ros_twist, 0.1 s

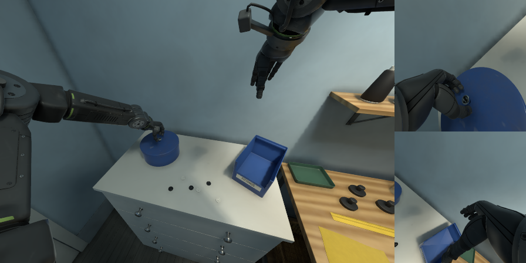R 514 -37 430, 0 0 -100, 100 0 0, 81, tips 13 -10 103, 18 89 104, 3 90 105, -11 90 102, -24 88 86. L 607 343 118, 3 0 -100, -100 4 -3, 37, tips 13 -15 105, 18 -64 105, 3 -65 105, -10 -65 102, -23 -67 92. Camera 139 38 542, 78 18 -59, 23 -97 1

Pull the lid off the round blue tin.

right_twist: {linear: {x: 0.000, y: 0.000, z: 0.000}, angular: {x: 0.00, y: 0.00, z: 0.00}}
right_gripper: {position: 0.081}
right_thumb: {thumb_x: 0.000, thumb_y: 0.000, thumb_z: 0.000}
right_index: {index_x: 0.000, index_y: 0.000, index_z: 0.000}
right_middle: {middle_x: 0.000, middle_y: 0.000, middle_z: 0.000}
right_ring: {ring_x: 0.000, ring_y: 0.000, ring_z: 0.000}
right_little: {little_x: 0.000, little_y: 0.000, little_z: 0.000}
left_twist: {linear: {x: -0.005, y: -0.001, z: -0.010}, angular: {x: 0.00, y: 0.00, z: 0.00}}
left_gripper: {position: 0.035}
left_thumb: {thumb_x: 0.000, thumb_y: 0.000, thumb_z: 0.000}
left_index: {index_x: 0.000, index_y: 0.000, index_z: 0.000}
left_middle: {middle_x: 0.000, middle_y: 0.012, middle_z: 0.000}
left_ring: {ring_x: 0.000, ring_y: 0.000, ring_z: 0.000}
left_little: {little_x: 0.000, little_y: 0.000, little_z: 0.000}
